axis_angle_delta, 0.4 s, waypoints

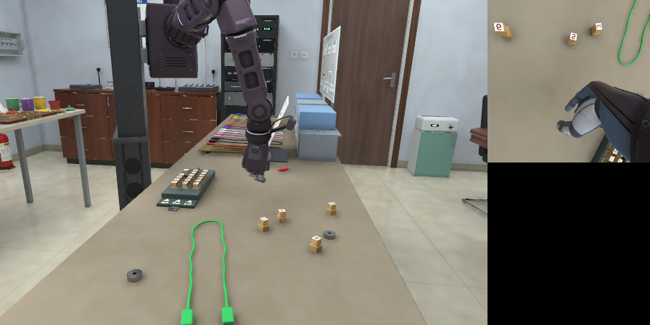R 240 -412 71, 43 62 -66, -45 -48 -75, 11, tips 13 22 104, 12 56 105, 6 36 63, -8 34 56, -18 32 50. Base. Camera -73 -1239 359, 28 92 -28, 96 -29 1

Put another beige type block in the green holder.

position: -3.2 -5.9 -0.2; rotation: -0.66 0.36 0.66 27.4; gripper: 1.1; thumb: 0.0 -0.1 0.0; index: 0.0 0.0 0.0; middle: 0.0 0.0 0.0; ring: 0.0 0.0 0.0; little: 0.0 0.0 -0.1
base: 0.0 0.0 0.0
